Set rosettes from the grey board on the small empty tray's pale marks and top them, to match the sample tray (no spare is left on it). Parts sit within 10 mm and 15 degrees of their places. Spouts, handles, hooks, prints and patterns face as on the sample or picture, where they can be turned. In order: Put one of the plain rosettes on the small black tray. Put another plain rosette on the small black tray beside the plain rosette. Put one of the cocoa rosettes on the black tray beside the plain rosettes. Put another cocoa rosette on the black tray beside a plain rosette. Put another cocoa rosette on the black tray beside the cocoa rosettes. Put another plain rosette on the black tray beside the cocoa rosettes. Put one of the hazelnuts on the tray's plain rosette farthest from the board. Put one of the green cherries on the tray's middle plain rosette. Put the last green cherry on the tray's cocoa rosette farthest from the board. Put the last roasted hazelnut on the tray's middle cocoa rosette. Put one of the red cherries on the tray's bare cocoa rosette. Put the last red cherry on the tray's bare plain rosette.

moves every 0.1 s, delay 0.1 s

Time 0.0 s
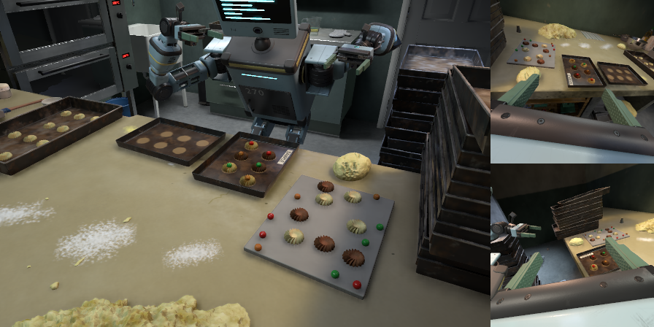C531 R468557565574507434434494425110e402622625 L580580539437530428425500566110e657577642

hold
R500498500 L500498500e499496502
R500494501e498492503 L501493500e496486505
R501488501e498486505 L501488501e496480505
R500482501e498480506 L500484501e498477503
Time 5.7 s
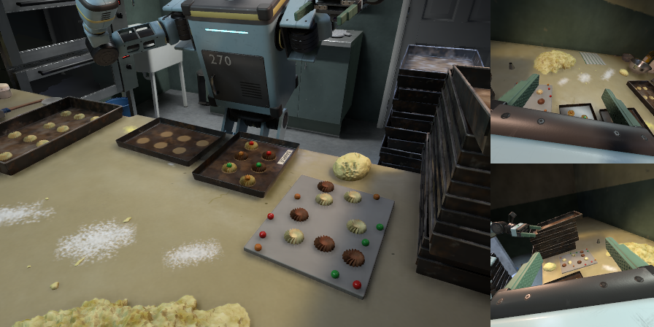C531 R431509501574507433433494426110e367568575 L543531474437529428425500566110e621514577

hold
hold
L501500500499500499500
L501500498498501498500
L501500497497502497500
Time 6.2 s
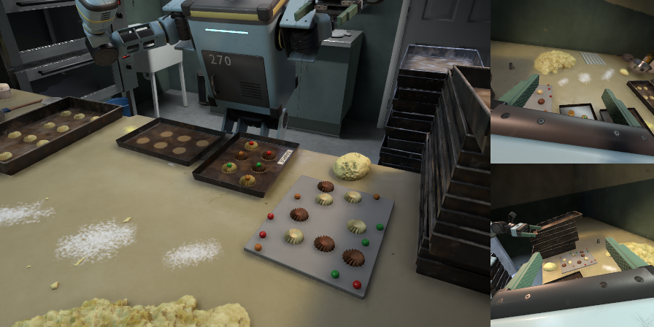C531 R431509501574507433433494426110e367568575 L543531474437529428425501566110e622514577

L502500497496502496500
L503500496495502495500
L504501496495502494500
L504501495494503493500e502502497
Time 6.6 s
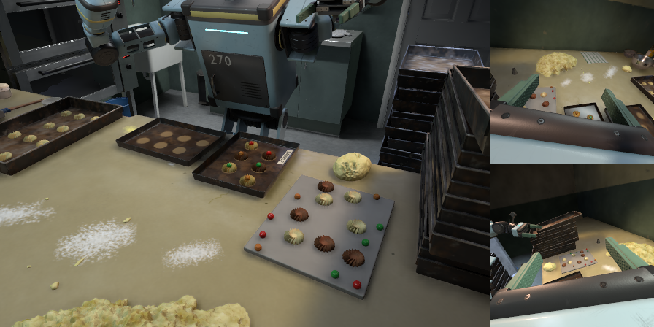C531 R431509501574507433433494426110e367568575 L544531472436529429428511569110e623516575

L504501494493503492500e502502496
L504502493492503491500e504505494
L505502492491504490500e505507493
L506502492490504490500e505507493
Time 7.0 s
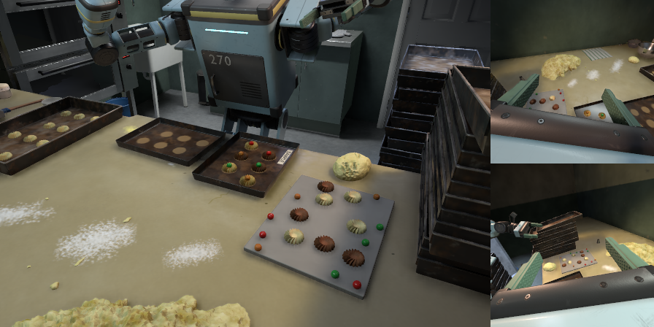C531 R431509501574507433433494426110e367568575 L546532470436529428434527570110e625518572

L506502491489504489500e505507492
L506503490489505487500e505508491
L506504489488505486500e504508490
L506505489487505486500e505509490
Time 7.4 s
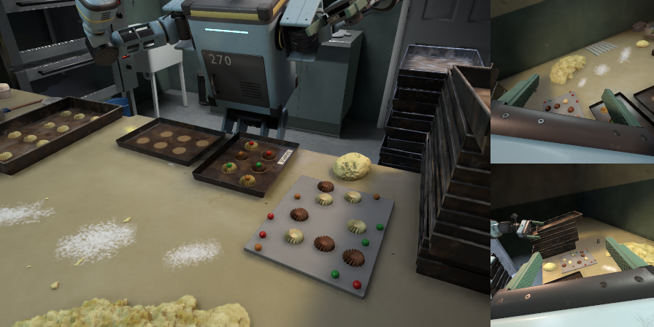C531 R431509501574507433433494426110e367568575 L548533465436528428446550568110e627522568

L506505488487506485500e505509489
L506507487487506484500e505510488
L506508487486506483500e504511487
L506508486485506482500e504510488
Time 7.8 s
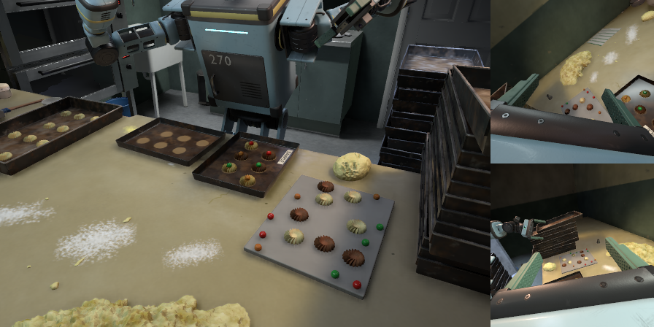C531 R431509501574507433433494426110e367568575 L551536460436528428466574559110e629526563

L506510485485507481500e504510486
L506510485484507481500e503511485
L506511484484507480500e503511485
L505513484484508479500e503512484
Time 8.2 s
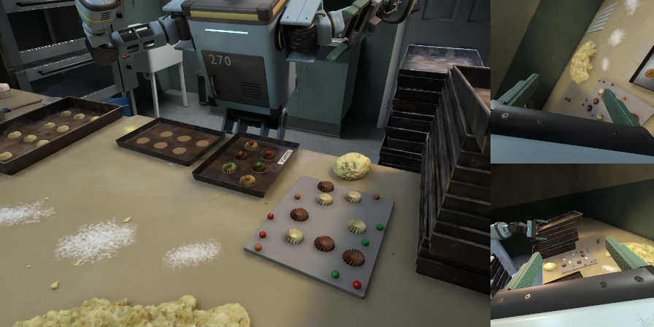C531 R431508501574507433433494426110e367568575 L553540453436528428496591540110e631531556

L504514483483508478500
L503515483483508477500
L502517483483508477500
L502517483483509476500
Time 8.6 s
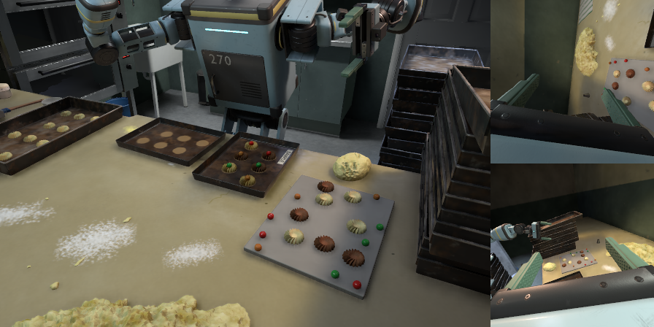C531 R431509501574507433433494426110e367568575 L555546446437531429531594514110e631537549

L501517482483510475500
L501519482483510475500
L500520482482511475500
L498520482482511474500
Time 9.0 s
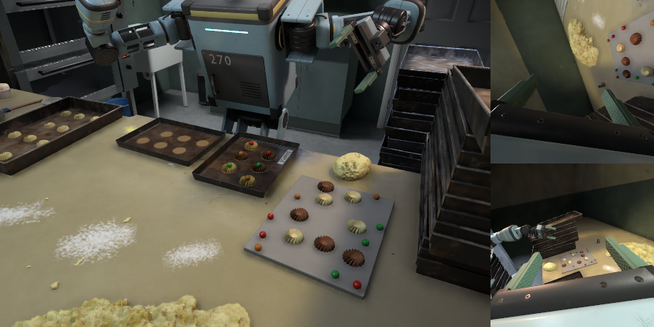C531 R431509501574507433433494426110e367568575 L555555438439535429563576483110e631542541

L497521482483511473500e496512480
L497522483483512472500e496514481
L496521483483513473500e495512481
L495522483483513473500e494510481
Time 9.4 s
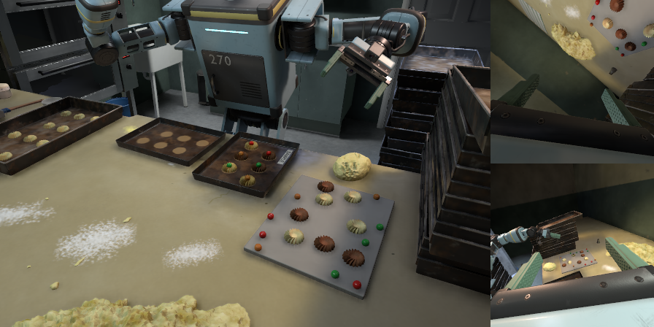C531 R431509501574507433433494426110e367568575 L554564430441540430580537453110e628547532

L494523483483514472500e494510482
L493522484483515472500e492510480
L493521484484515472500e492510481
L492522485484515473500
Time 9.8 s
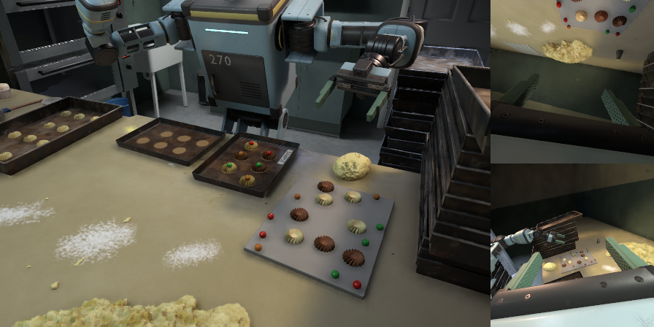C531 R431509501574507433433494426110e367568574 L551574423443546432573489432110e625552523

L492522486484515473500
L491521486484516472500
L491520486485516472500
L491520487486517473500
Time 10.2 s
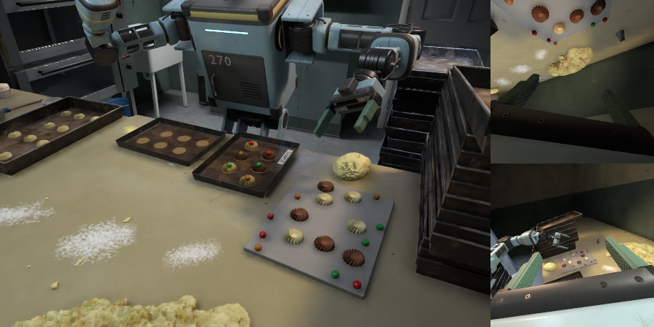C531 R431508501574507433433494426110e367568574 L547583416447552433541446426110e620556515

L491519487486517474500e489504483
L490518488486517474500
L490515489486517474500
L490518490487516474500
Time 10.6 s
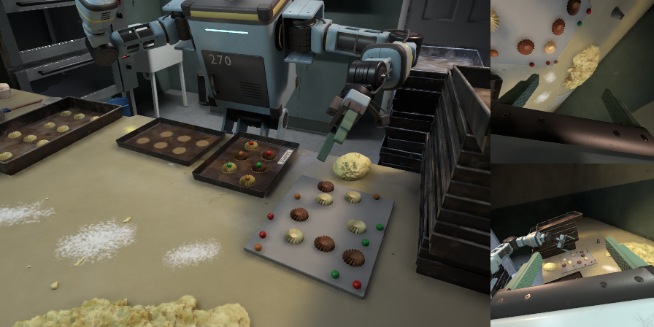C531 R431508501574507433433494426110e367568575 L543591411452557434496423436110e615558508

L491515489487516476500
L491515490488517476500
L491513490489516476500e487500486
L490512491490515477500
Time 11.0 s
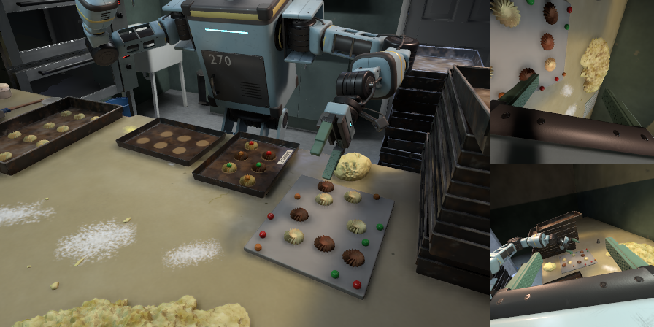C531 R431509501574507433433494426110e367568575 L539598406457562434453422458110e610560502

L491510491490515478500
L492510492491515479500
L492509493491515480500
L492509493491514481500
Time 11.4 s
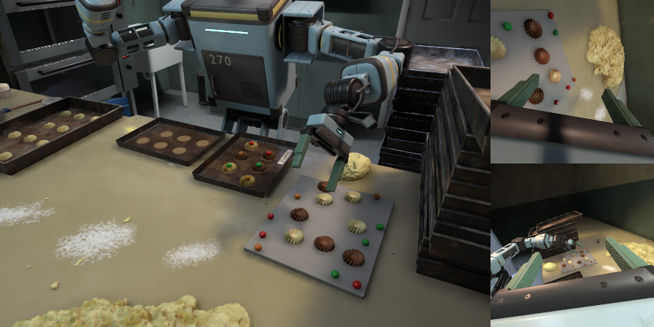C531 R431509501574507433433494426110e367568575 L535603403463565434422439484110e604561497

L493508493492513482500
L493506494493512483500
L494505494494511484500
L494505495494511485500
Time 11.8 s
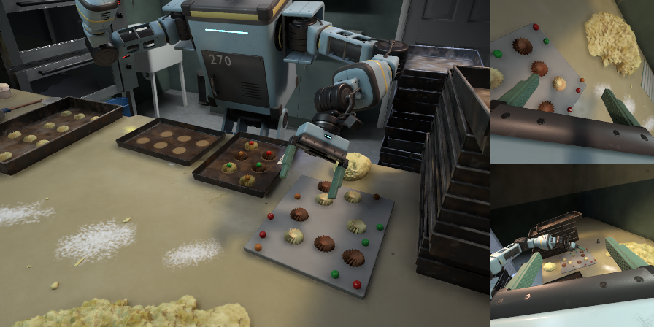C531 R431509501574507433433494426110e367568575 L531606400467566433408462507110e600561494

L495504495494510486500
L495504495495508488500
L495503496496508489500
L496502497496507490500
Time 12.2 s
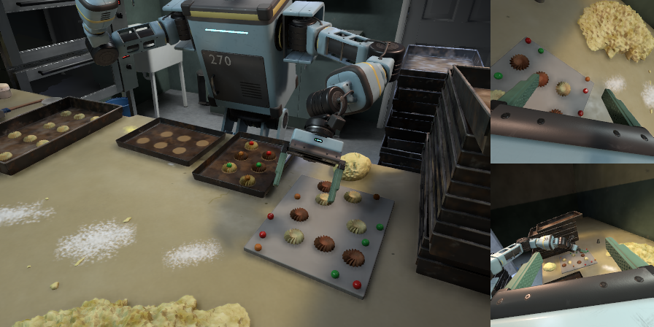C531 R431509501574507433433494426110e367568575 L529608398471567432404482524110e596562492

L497502497496506491500
L497502497497505493500
L498501498498504495500
L498501499499503496500
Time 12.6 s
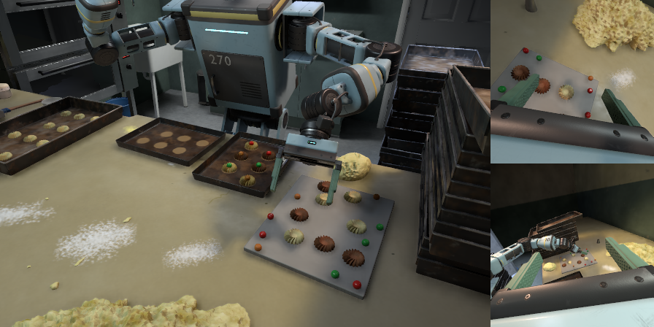C531 R431509501574507433433494426110e367568575 L528609396473567431406496533110e595562490

L498501499499502497500
L499500499499501498500
hold
hold
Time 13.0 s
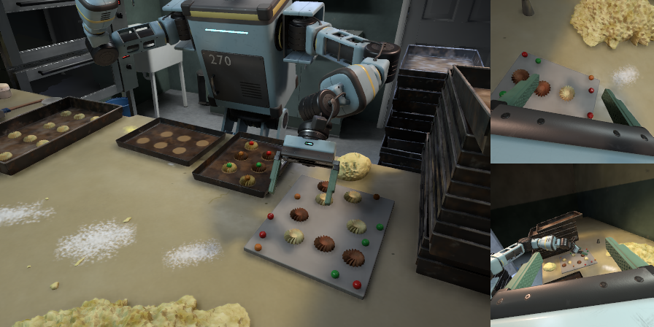C531 R431509501574507433433494426110e367568575 L527609396474567430407500536110e594562490

hold
L499509498500500500460
L498518495500500500460
L498527494500500500460
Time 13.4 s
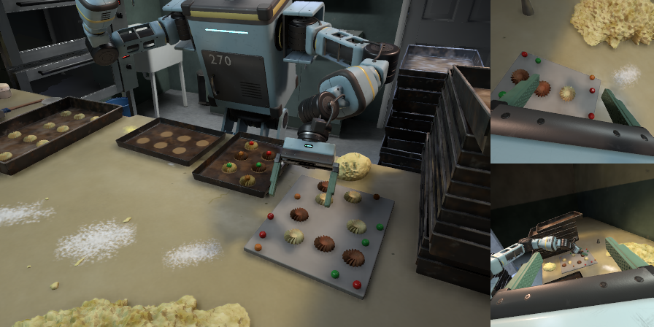C531 R431509501574507433433494426110e367568575 L527613395474567430407500536094e592563489

L498529495500500500460
L499525496500500500472
L499515497
L500507499
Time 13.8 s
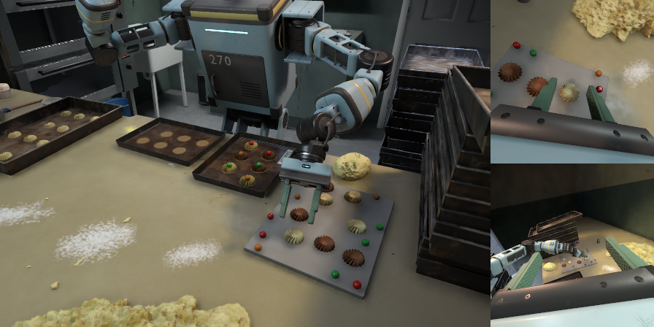C531 R431509501574507433433494426110e367568575 L526623393474567430406500535052e589567488

L500502500
hold
hold
L499507498
L497514496
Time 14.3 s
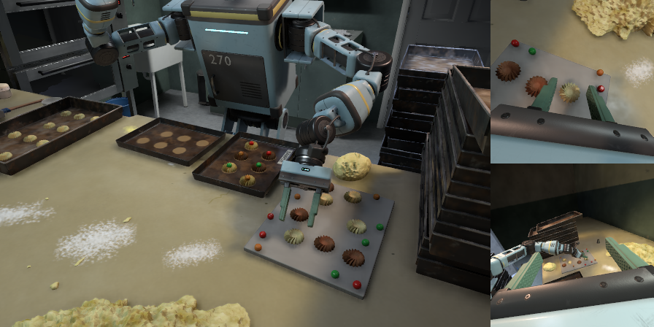C531 R431508501574507433433494426110e367568575 L526624393474567430406500535052e588568488

L497517496501500500500e491503496
L498515497501501500497
L500511498
L500508500500500500497
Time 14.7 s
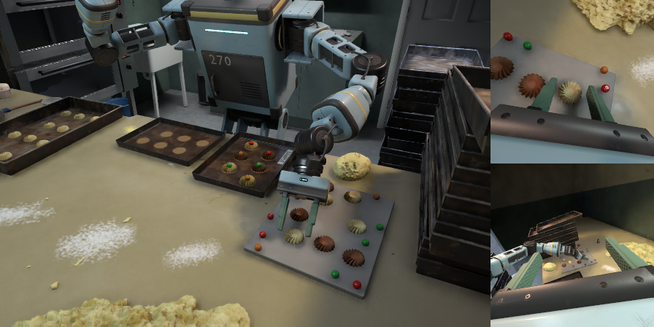C531 R431509501574507433433494426110e367568574 L525631391473568431407500536049e585570487

hold
L500500500499500500497
hold
L500500500500500500497
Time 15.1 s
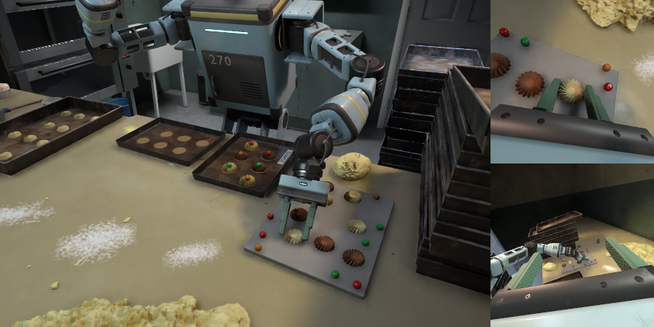C531 R431508501574507433433494426110e367568574 L525633391473567431407500536043e585570487

hold
hold
L500495500500500500497
L499489501
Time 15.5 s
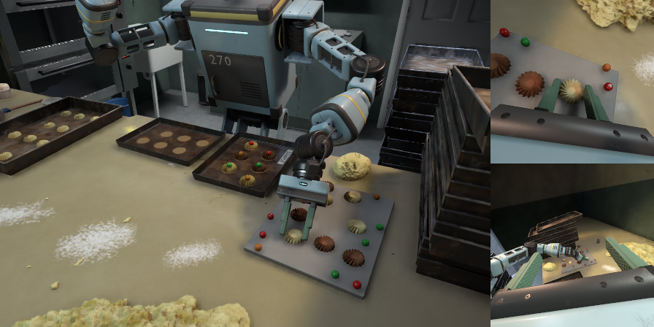C531 R431509501574507433433494426110e367568574 L525632391473567431407500536040e585570487

L495481505500501500500
L488477512500503500497
L478478523500506500500
L469482533500508500500
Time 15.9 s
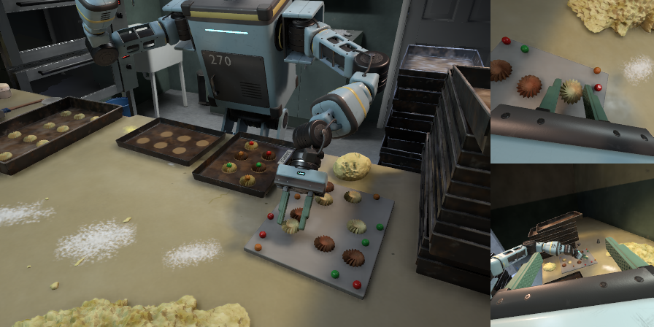C531 R431509501574507433433494426110e367568574 L521624395471567432408500539037e589566488

L463489538501510500500
L461493540500511500497
L462497540500511500496
L462500540500510500508
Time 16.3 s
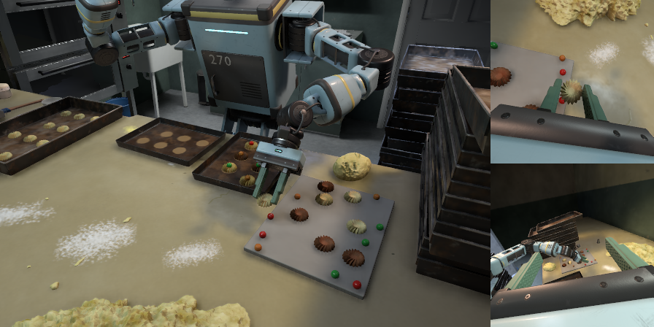C531 R431509501574507433433494426110e367568574 L505619412461567437415500553035e590566488

L461501540501510501500
L461501540501511500508e490501495
L461500540500511500500e488500494
L461500540500511500500
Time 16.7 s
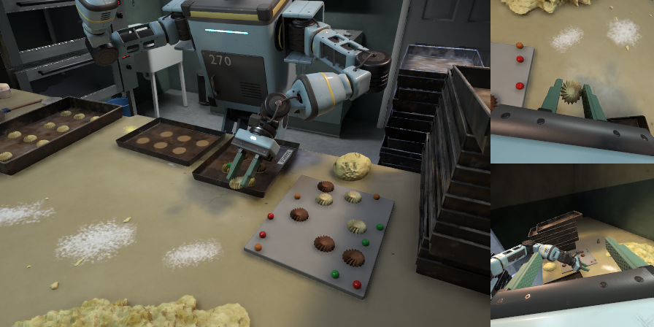C531 R431508501574507433433494426110e367568574 L489619430451567444425500566034e586567486

L462501540500510500500
L462500541500511500500
L461500541500511500500
L461500540500511500500
